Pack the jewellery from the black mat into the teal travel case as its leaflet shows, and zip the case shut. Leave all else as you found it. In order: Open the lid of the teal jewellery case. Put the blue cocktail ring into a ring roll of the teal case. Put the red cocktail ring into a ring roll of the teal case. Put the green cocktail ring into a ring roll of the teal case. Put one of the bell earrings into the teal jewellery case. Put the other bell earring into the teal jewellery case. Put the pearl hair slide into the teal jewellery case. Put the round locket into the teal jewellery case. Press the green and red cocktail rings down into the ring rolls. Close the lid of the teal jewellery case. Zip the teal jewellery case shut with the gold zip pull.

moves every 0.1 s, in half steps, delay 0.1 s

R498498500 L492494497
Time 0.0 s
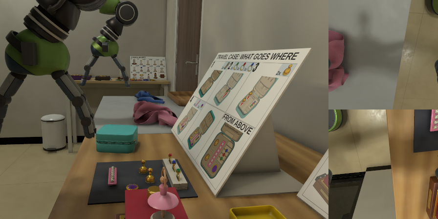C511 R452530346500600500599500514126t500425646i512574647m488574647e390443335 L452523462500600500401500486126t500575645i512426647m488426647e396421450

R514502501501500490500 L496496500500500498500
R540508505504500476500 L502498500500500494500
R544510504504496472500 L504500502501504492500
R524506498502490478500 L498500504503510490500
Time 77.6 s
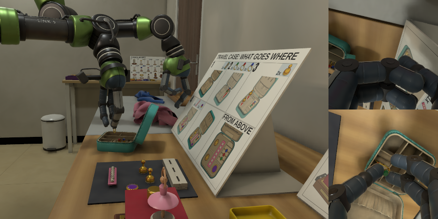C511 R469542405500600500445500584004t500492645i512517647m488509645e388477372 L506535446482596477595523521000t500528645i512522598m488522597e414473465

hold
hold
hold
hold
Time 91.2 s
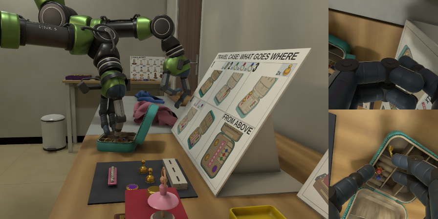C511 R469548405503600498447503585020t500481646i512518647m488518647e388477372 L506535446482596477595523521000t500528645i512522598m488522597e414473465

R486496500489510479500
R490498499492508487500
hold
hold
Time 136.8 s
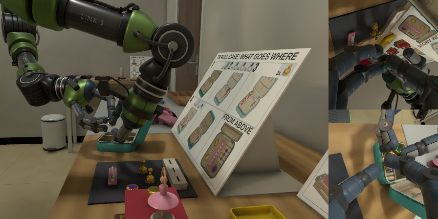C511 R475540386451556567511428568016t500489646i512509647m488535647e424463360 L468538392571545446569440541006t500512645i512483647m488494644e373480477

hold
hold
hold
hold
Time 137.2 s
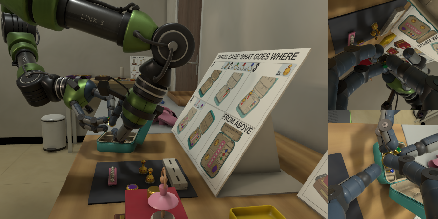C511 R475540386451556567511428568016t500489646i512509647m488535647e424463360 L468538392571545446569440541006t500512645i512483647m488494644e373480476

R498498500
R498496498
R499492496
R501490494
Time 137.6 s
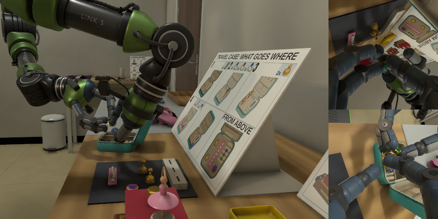C511 R475540386451556567511428568016t500489646i512509647m488535647e424463360 L468538392571545446569440541006t500512645i512483647m488494644e373480476

R503490492
R507492489
R510494485
R514496482
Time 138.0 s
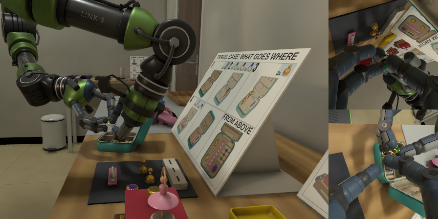C511 R476539384451556567511428568016t500489646i512508647m488535647e425462359 L468538392571545446569440541006t500512645i512483647m488494644e373480477

R514498484
R511500489
hold
hold
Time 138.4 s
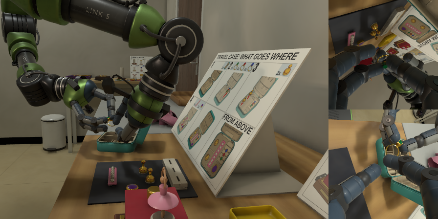C511 R478538381451556567511428568016t500489646i512508647m488535647e428460358 L468538392571545446569440541006t500512645i512483647m488494644e373480477

R498500500
hold
hold
hold
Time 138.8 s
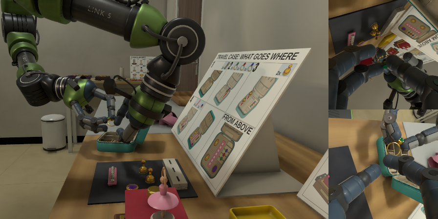C511 R479539381451556567511428568016t500489646i512508647m488535647e429459358 L468538392571545446569440541006t500512645i512483647m488494644e373480477

hold
hold
hold
hold
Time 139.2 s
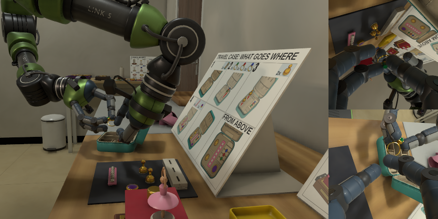C511 R479539381451556567511428568016t500489646i512508647m488535647e429459358 L468538392571545446569440541006t500512645i512483647m488494644e373480477

hold
hold
hold
hold
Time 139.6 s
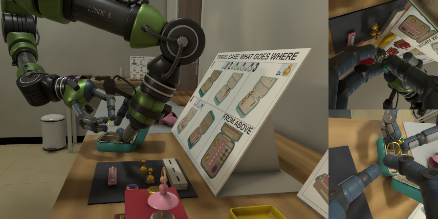C511 R479539381451556567511428568016t500489646i512508647m488535647e429459358 L468538392571545446569440541006t500512645i512483647m488494644e373480477

hold
hold
hold
hold
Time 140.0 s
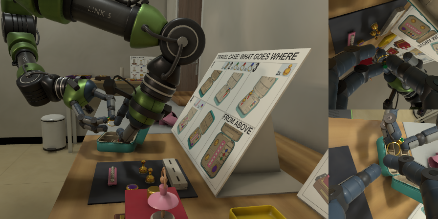C511 R479539381451556567511428568016t500489646i512508647m488535647e429459358 L468538392571545446569440541006t500512645i512483647m488494644e373480477

hold
hold
R499494492497496494500t500492500i500510500m500483500
R502488482494492487500
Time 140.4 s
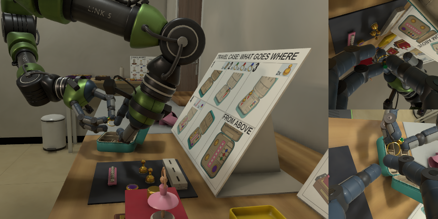C511 R479539381451556567511428568016t500489646i512508647m488535647e429459358 L468538392571545446569440541006t500512645i512483647m488494644e373480477

R505478465489486477500
R510472450484482468500i500504500 L496498501502500502500
R514468442480476458500 L498498502503496504500
R520470441478472453500 L499498504503492510500
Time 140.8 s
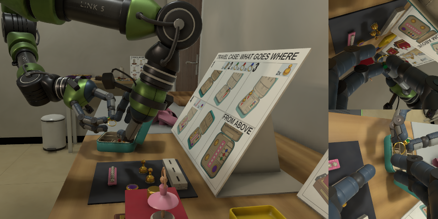C511 R480536376454565560498431573020t500481646i512518647m488519647e422464358 L468538392571545446569440540006t500512645i512483647m488494644e373480477

R527474442477470451500m500499500 L499496506504486518500
R531478445477470449500 L499496508505480526500
R533480447477472449500 L499496510508474533500
R533480447475472449500 L499496510511470537500
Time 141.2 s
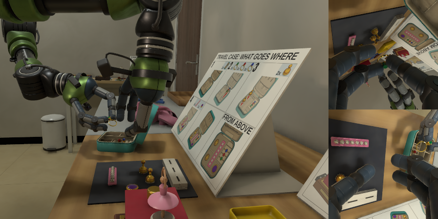C511 R486532364469586541463450578020t500481646i512518647m488518647e409472358 L468538394570555454572447545006t500512645i512483647m488494644e374480477

R531482447475472449500 L499496510511468539500
R530484450475472451500 L500496512511468541500
R526490456480474456500 L500496512511468541500
R522496465483478464500 L500496512511468541500
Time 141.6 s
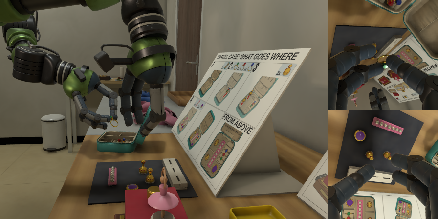C511 R492529354491597524439476575020t500481646i512518647m488518647e399475358 L468538396562572471573460556006t500512645i512483647m488494644e376480472

R515504476489486475500 L500496512511470541500
R508508485492492485500 L500498514511470541500
L502500518511468541500
L503502520511468541500
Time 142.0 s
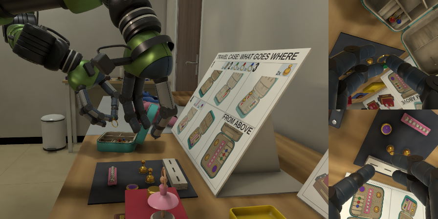C511 R495530350503598517430490571020t500481646i512518647m488518647e395477358 L468538399547587486569473567006t500512645i512483647m488494644e382480464

R498500500500500498500 L503504520511468541500
L503504520511468541500
L503504522511468539500
L503504522511470539500
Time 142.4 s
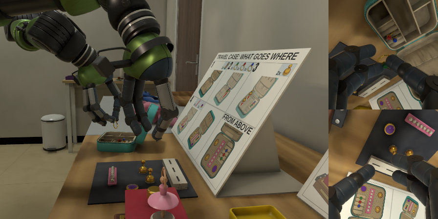C511 R495530350504598517430491571020t500481646i512518647m488518647e394477358 L468539402526597500561484578006t500512645i512483647m488494644e390478455

L503508520509472535500
L502508516508478529500
L502510512507484519500
L499508508504490512500
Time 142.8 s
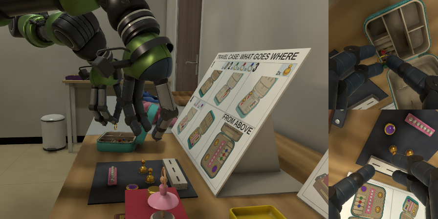C511 R495530349504598517430491571020t500481646i512518647m488518647e394477358 L469541406506600508550490586006t500512645i512483647m488494644e398475448

hold
hold
hold
hold
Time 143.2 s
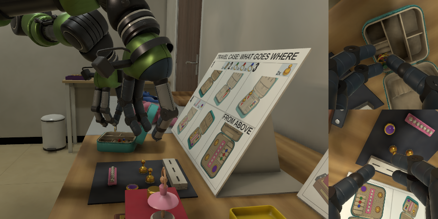C511 R495530350504598517430491571020t500481646i512518647m488518647e394477358 L468542406502600509548491587006t500512645i512483647m488494644e399475448

hold
hold
R500498502
hold
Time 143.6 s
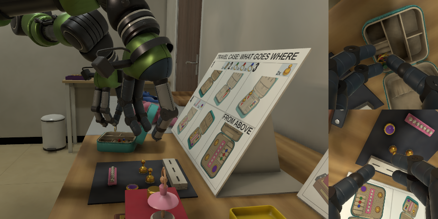C511 R495530350504598517430491571020t500481646i512518647m488518647e394477358 L468542406502600509548491587006t500512645i512483647m488494644e399475448

hold
hold
hold
hold
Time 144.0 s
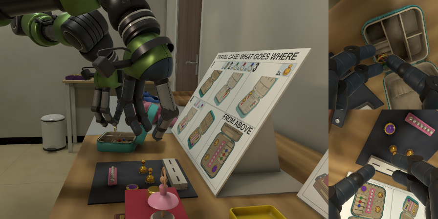C511 R495530350504598517430491571020t500481646i512518647m488518647e394477358 L468542406502600509548491587006t500512645i512483647m488494644e399475448

hold
hold
hold
hold
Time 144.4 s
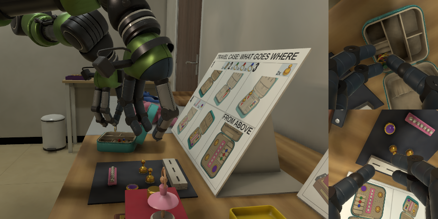C511 R495530350504598517430491571020t500481646i512518647m488518647e394477358 L468542406502600509548491587006t500512645i512483647m488494644e399475448

hold
hold
hold
hold
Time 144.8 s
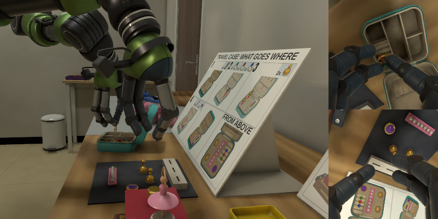C511 R495530350504598517430491571020t500481646i512518647m488518647e394477358 L468542406502600509548491587006t500512645i512483647m488494644e399475448

hold
hold
hold
hold
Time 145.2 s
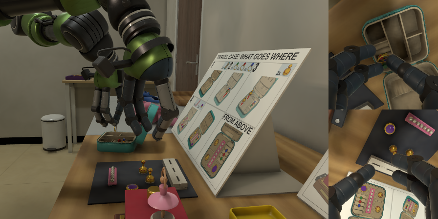C511 R495530350504598517430491571020t500481646i512518647m488518647e394477358 L468542406502600509548491587006t500512645i512483647m488494644e399475448

hold
hold
hold
hold
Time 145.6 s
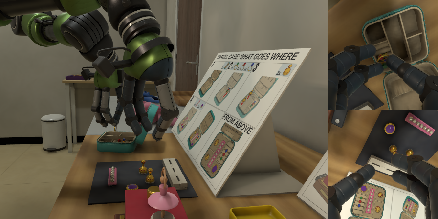C511 R495530350504598517430491571020t500481646i512518647m488518647e394477358 L468542406502600509548491587006t500512645i512483647m488494644e399475448

hold
hold
hold
hold
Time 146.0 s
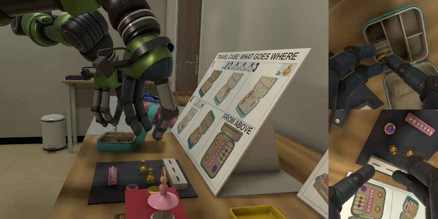C511 R495530350504598517430491571020t500481646i512518647m488518647e394477358 L468542406502600509548491587006t500512645i512483647m488494644e399475448

hold
hold
hold
hold
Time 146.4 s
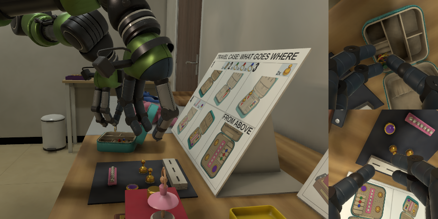C511 R495530350504598517430491571020t500481646i512518647m488518647e394477358 L468542406502600509548491587006t500512645i512483647m488494644e399475448

hold
hold
hold
hold
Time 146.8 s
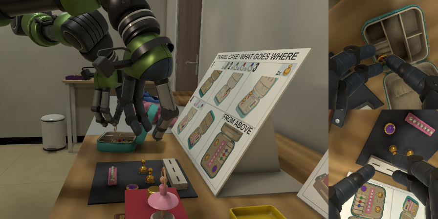C511 R495530350504598517430491571020t500481646i512518647m488518647e394477358 L468542406502600509548491587006t500512645i512483647m488494644e399475448

hold
hold
hold
hold
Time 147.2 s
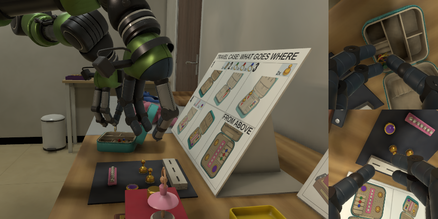C511 R495530350504598517430491571020t500481646i512518647m488518647e394477358 L468542406502600509548491587006t500512645i512483647m488494644e399475448

hold
hold
L500506500
L500514500
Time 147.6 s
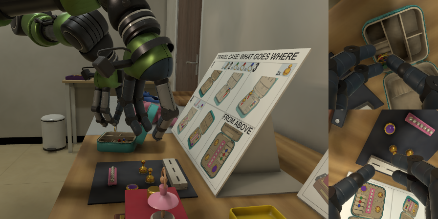C511 R495530350504598517430491571020t500481646i512518647m488518647e394477358 L468542406502600509548491587006t500512645i512483647m488494644e399475448

L502526500500498500500
L502532500
L500530500
L498524502
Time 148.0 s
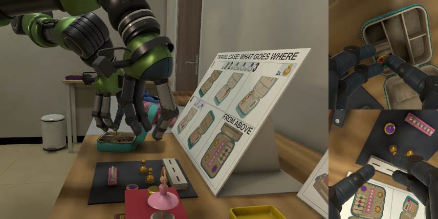C511 R495530350504598517430491571020t500481646i512518647m488518647e394477358 L469546406502600509547491588006t500512645i512483647m488494644e401474446

L498518502
L498514502
L498510502
hold
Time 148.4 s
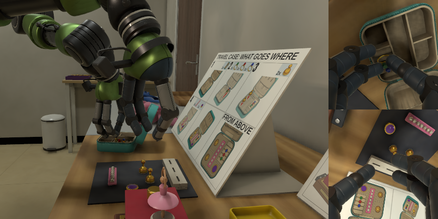C511 R495530350504598517430491571020t500481646i512518647m488518647e394477358 L469550406502600509547491588006t500512645i512483647m488494644e401474446

L498502500
hold
hold
hold
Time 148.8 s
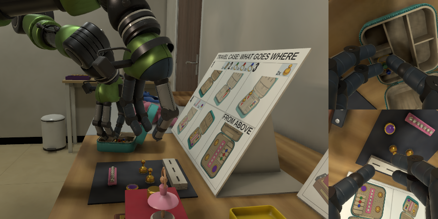C511 R495530350504598517430491571020t500481646i512518647m488518647e394477358 L469550406502600509547491588006t500512645i512483647m488494644e401474446

hold
hold
hold
hold
